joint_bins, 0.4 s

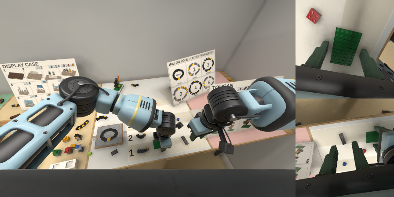R joints 110 53 -99 138 -95 84 -110, 318 -199 171, 0 0 -100, -26 96 0, 30. L joints 101 -3 -116 92 81 -65 19, 349 -72 14, 0 1 -100, -99 -17 0, 64. Torso joints 470. Base. Head 0 48. Camera 150 0 588, 67 0 -74, 0 -100 0

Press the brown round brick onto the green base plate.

127 128 127 128 127 128 128 69 148 135 141 146 144 117 130 149 129 128 128 128 128 128
